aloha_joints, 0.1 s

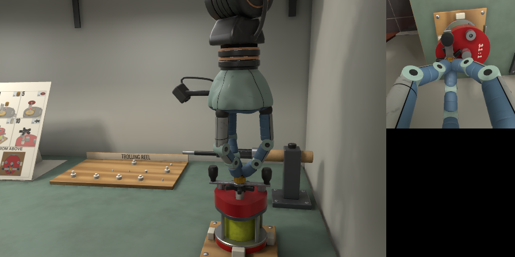R joints 26 22 105 5 45 -11, 416 -210 151, 1 -1 -100, 95 -32 1, 1, tips 0 -7 146, 8 4 146, -8 5 146. Torso joints 248. Base. Camera -31 -373 309, 86 47 -20, 47 -88 -3
[0.454, 0.375, 1.828, 0.095, 0.784, -0.194, 0.01, 0.000, -0.007, 0.146, 0.008, 0.004, 0.146, -0.008, 0.005, 0.146, 0.248, 0.000, 0.000, 0.000]

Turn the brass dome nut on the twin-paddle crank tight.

[0.451, 0.383, 1.828, 0.093, 0.781, 0.291, 0.00, 0.000, -0.002, 0.144, 0.002, 0.001, 0.143, -0.002, 0.001, 0.143, 0.247, 0.000, 0.000, 0.000]
